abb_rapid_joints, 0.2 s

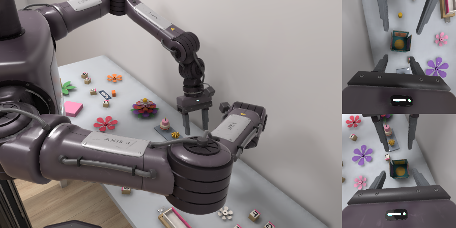R joints 94 33 -109 80 -46 34 49, 554 -40 108, -9 61 -79, 99 15 0, 75. L joints 103 30 -115 91 -49 18 74, 544 48 108, 6 -37 -93, -99 -15 0, 60. Torso joints 724. Base. Camera 197 -615 733, 28 74 -61, 95 -30 7
T_ROB_R: MoveAbsJ [94.1,32.7,-108.9,80.0,-46.0,34.0,49.1], vmax, fine, tool0;
T_ROB_R: g_MoveTo 75.0;
T_ROB_L: MoveAbsJ [103.2,29.9,-115.1,90.7,-49.5,18.0,74.3], vmax, fine, tool0;
T_ROB_L: g_MoveTo 59.8;
Set_torso [723.7];
Set_base [0.0,0.0,0.0];

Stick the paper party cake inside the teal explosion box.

T_ROB_R: MoveAbsJ [94.5,33.6,-109.7,78.5,-46.7,35.8,47.0], vmax, fine, tool0;
T_ROB_L: MoveAbsJ [104.7,31.2,-115.8,93.2,-53.2,17.0,76.2], vmax, fine, tool0;
T_ROB_L: g_MoveTo 43.8;
Set_base [-0.1,-0.1,0.0];
